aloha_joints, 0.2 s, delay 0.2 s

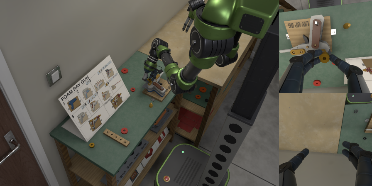R joints 27 -4 128 -33 -86 -127, 421 -460 297, 23 -11 -97, -7 99 -13, 86, tips 0 -52 145, 12 52 147, -12 51 146. L joints -42 16 74 -36 -110 -65, 454 -39 113, 0 0 -100, 19 98 0, 18, tips 0 18 145, 12 -17 146, -12 -18 146. Torso joints 828. Base. Camera -116 1025 1281, 35 -59 -73, -84 -54 3
[-0.739, 0.285, 1.300, -0.620, -1.919, -1.138, 0.14, 0.000, 0.018, 0.145, 0.012, -0.017, 0.146, -0.012, -0.018, 0.146, 0.473, -0.068, 2.238, -0.567, -1.506, -2.209, 0.69, 0.000, -0.052, 0.145, 0.012, 0.052, 0.147, -0.012, 0.051, 0.146, 0.828, 0.000, 0.000, 0.000]

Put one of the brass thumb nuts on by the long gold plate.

[-0.745, 0.299, 1.277, -0.601, -1.921, -1.105, 0.03, 0.000, 0.006, 0.141, 0.012, -0.009, 0.143, -0.012, -0.008, 0.143, 0.473, -0.068, 2.238, -0.566, -1.506, -2.210, 0.69, 0.000, -0.052, 0.145, 0.012, 0.051, 0.147, -0.012, 0.051, 0.146, 0.828, 0.000, 0.000, 0.000]
